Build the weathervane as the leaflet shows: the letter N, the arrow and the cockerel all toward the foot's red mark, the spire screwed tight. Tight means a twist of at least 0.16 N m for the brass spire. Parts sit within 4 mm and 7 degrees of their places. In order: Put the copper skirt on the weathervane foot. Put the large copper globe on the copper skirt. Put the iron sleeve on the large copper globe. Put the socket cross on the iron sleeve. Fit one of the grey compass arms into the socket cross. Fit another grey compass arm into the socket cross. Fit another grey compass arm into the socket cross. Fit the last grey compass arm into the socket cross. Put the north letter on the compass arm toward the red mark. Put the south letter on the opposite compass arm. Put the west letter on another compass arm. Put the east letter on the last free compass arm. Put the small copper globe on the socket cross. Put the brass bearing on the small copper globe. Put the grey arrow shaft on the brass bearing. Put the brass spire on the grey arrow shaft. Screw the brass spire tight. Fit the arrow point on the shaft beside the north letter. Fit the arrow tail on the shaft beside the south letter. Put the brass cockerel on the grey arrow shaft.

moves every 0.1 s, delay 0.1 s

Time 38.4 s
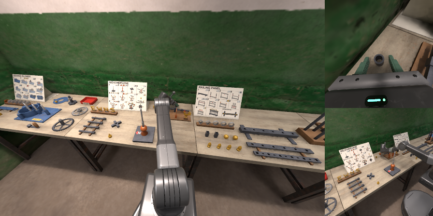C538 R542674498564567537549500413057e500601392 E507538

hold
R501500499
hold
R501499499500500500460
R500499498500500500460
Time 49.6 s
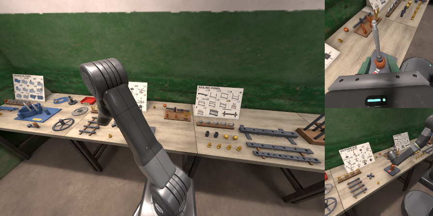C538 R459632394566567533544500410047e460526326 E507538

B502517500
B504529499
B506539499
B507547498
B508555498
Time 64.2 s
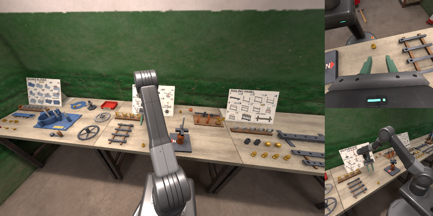C538 R463652397478572434405500532040e483547366 E507538

R465509515501530500500
R465509516501530500500
R466509516501530500500
R467509517501530499500
R467508517501530499500
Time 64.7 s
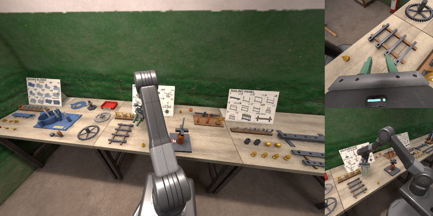C538 R443657406447573456436500577040e483547366 E507538

R467508517501529500500
R468509518501529500500
R471509517501528499500
R474507515501526499500
R478506513501523499500
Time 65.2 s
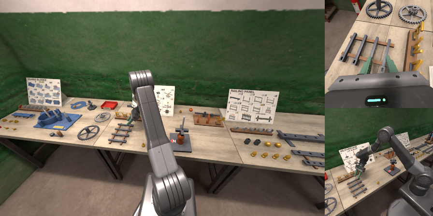C538 R425662415433574488483501599040e478546364 E507538

R483505510501519499500
R488503507501514500500
R492502505501509500500
R496501503500505500500
R498500501500503500500
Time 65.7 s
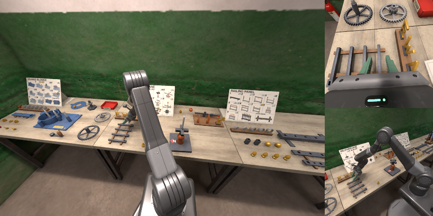C538 R416665420433574507510500599040e473546361 E507538

hold
hold
hold
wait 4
R500501499
R499505499
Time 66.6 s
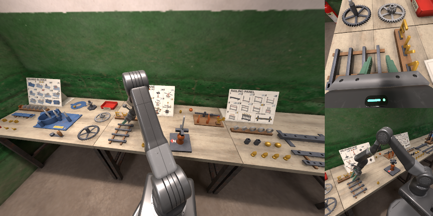C538 R416665420433574508512500599040e472546361 E507538

R497510499
R496515499
R495519500
R494519500501499499500
R496513499
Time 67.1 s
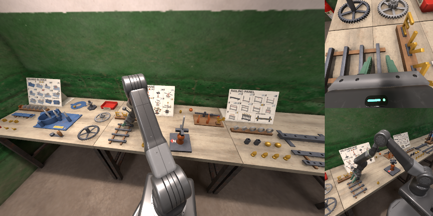C538 R414673420434574508512500599040e470551364 E507538

R498506498500500500500
R500502499
hold
hold
R501499499500500500460
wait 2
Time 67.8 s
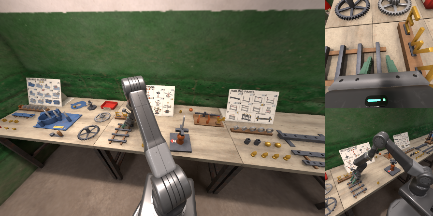C538 R413676420434575508512500599040e468554365 E507538

hold
hold
hold
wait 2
R500496499
R500492499
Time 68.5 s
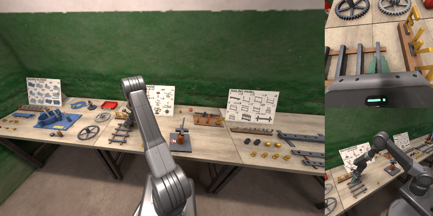C538 R413676420434575508512500599012e468554365 E507538

R501487499
R504483498500499500500
R515480497500495500500
R527479495500489500500
R542482493500483500500
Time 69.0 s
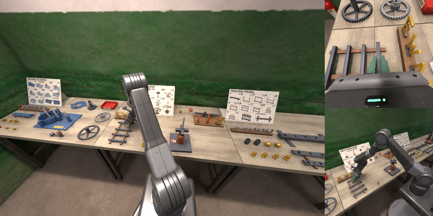C538 R415669420434575506508500600012e471549363 E507538

R553486491500479500500
R559487490500477500500
R561487490500477500500
R561486490500477500500
R561486490499476500500
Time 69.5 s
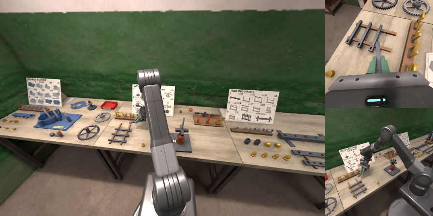C538 R446661415437575479467499594012e486546366 E507538

R561487490499476500500
R562488491500476499500
R562487491500476499500
R562487491500476500500
R563487491500476500500
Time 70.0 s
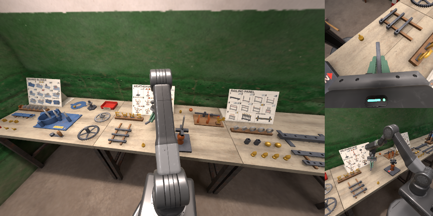C538 R480654411453575454430500571012e499546369 E507538

R563487491500477499500
R563487491500477499500
R562488492499476500500
R559488493499477500500
R555489494500479499500
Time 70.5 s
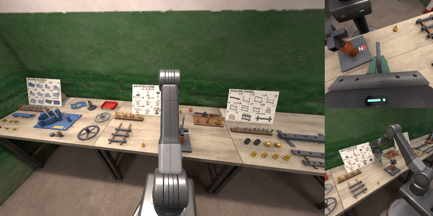C538 R510648407474575439408499539012e509547370 E507538

R547490494500482499500
R539492495500485499500
R529494497500489500500
R520495497500492500500
R511497498500495499500
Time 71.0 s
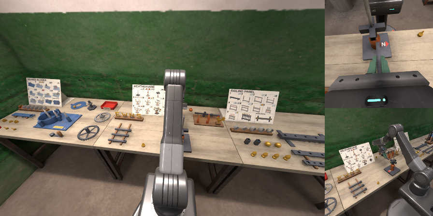C538 R535643405494575434400500508012e515547370 E507538

R504499499
R501499499
hold
R500499499
hold
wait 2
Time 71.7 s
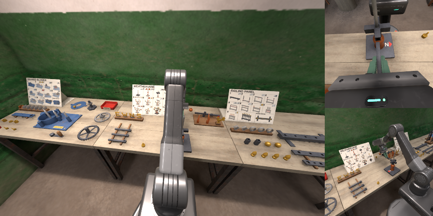C538 R537643404497575434400501505012e516547370 E507538

hold
R499499499
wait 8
R500499497
R500500496
R500500495
R499500494500500501500
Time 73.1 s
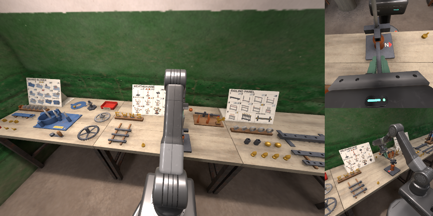C538 R537643403497575434400501505012e516546369 E507538

R499499494
R500499494
R500499494
R500499494
R499499494
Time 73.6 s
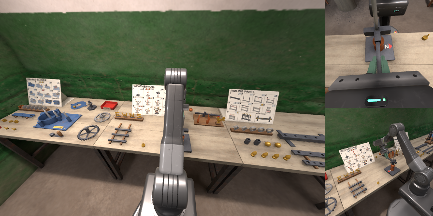C538 R537643401496575434400500505012e516545368 E507538

R499499494
R499499494
R500499494
R500499494
R500499494
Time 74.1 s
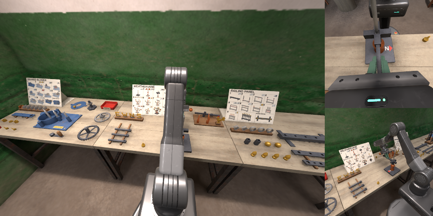C538 R536643398496575434400500505012e516543366 E507538

R499499493
R499499493
R500499494
R500499494
R500499494
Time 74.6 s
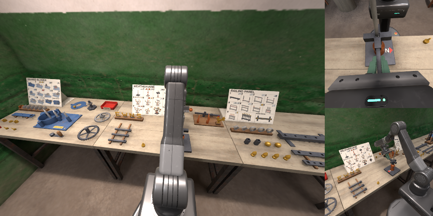C538 R536643395496575434400500505012e516541365 E507538

R500499495
R500499496
hold
hold
R500499499
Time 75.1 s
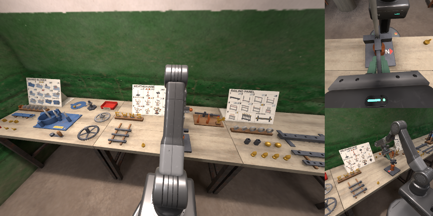C538 R536643393496575434400500505012e516540364 E507538

hold
hold
hold
R500499499500500500518
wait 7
R500497501
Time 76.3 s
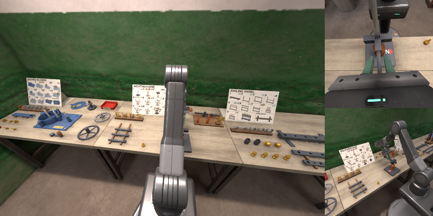C538 R536643393496575434400500505030e516540364 E507538

R500493503
R499488508
R495485513500502500510
R481489512499507500500
R466497508499513500500
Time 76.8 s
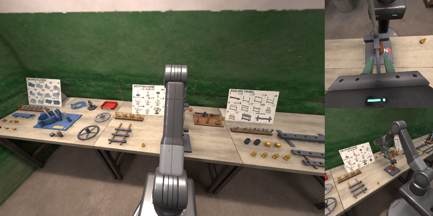C538 R534638398495575434400500508030e515540364 E507538

R452505504499518500500
R444511502499521501500
R441513501499523501500
R441513501499523501500
R441513501499523501500
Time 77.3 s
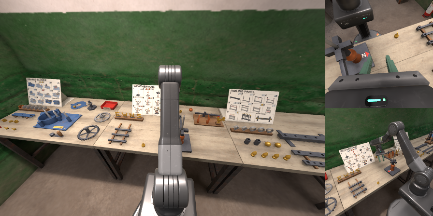C538 R510642400474573437408500539040e509541365 E507538

R441513502499524502500
R441513502499524502500
R442513502499523502500
R442513503499523502500
R442513503500523501500
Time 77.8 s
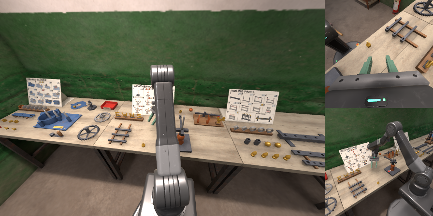C538 R474650401446571454436500576040e501540364 E507538

R442513503500523501500
R443512504500524502500
R444513504500524502500
R445513504500523502500
R448512504500522502500
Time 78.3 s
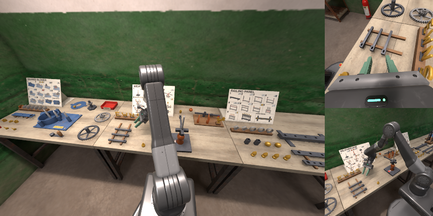C538 R442658403430569481474500596040e490540361 E507538

R452511503501520501500
R459509502501517501500
R467507502500514501500
R477505502500511501500
R484504501501508501500
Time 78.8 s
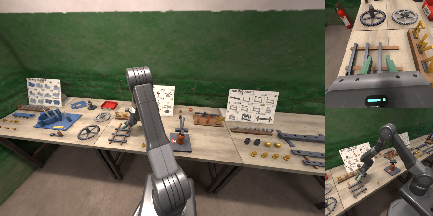C538 R419663405426567503505501600040e477541359 E507538

R492502500
R497500499500502500500
R499499499
hold
hold
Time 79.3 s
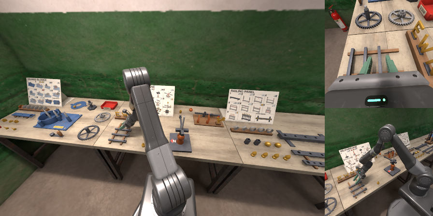C538 R416664406426567508511500599040e474542358 E507538

hold
hold
hold
R502499499
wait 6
R499502499
R498505500
R495511501
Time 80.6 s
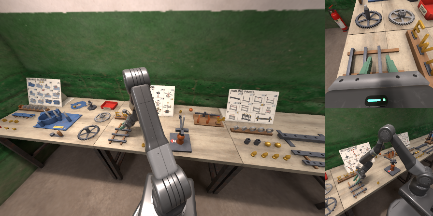C538 R416665406426567508511500599040e474542358 E507538

R493515501
R492519501
R492519501
R494514500
R497507500
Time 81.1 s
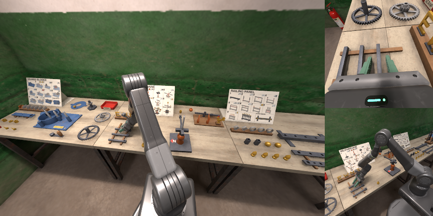C538 R412674406426567508511500599040e470549363 E507538

R499502499
R500500499
R501499499501500500500
R501499499501500500460
hold
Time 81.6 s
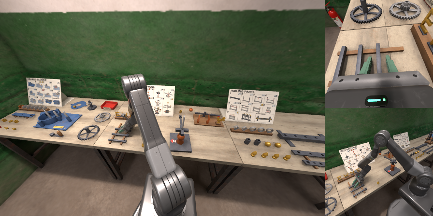C538 R411676407426567509511500599040e469551364 E507538

hold
hold
hold
hold
hold
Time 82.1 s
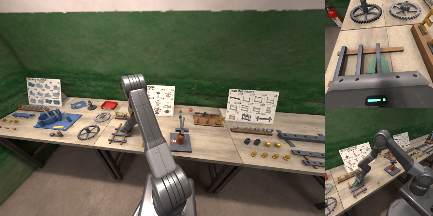C538 R411676406426567509511499599012e469551363 E507538

hold
R501496499
R501493499
R501488499
R502483498500501500500
R510480493500503500500
R520479487500506500500
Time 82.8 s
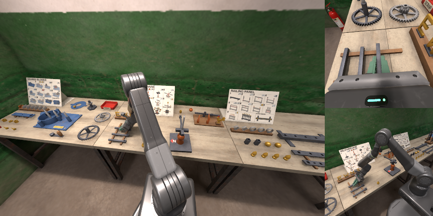C538 R411672406426567509512500599012e470547361 E507538

R532481480500510501500
R541483475500513500500
R545484472500514500500
R546485470500514500500
R547485470500515500500
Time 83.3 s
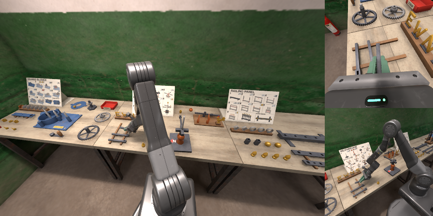C538 R429662395429567524531499595012e482533352 E507538

R547485470500515500500
R548485470500514500500
R548485470500514500500
R547485470500515500500
R546485470500515501500
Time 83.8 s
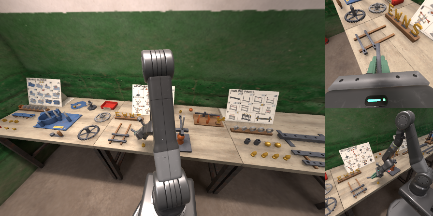C538 R455654380439567543557499582012e499522341 E507538

R547485470500515501500
R548486471499515500500
R548486470499515499500
R547485470500514499500
R546485470500514500500
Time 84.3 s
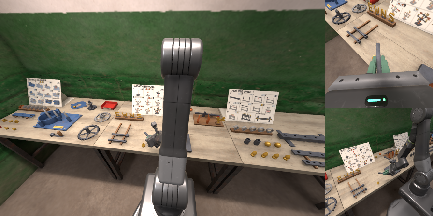C538 R478647365451566557576500565012e515513324 E507538

R535490478500511500500
R516496491
hold
hold
hold
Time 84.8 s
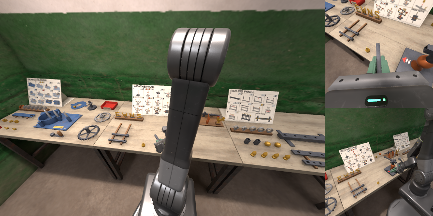C538 R495641355462566565586500550012e519508309 E507538

R500500500500501500500
hold
hold
R500499499
hold
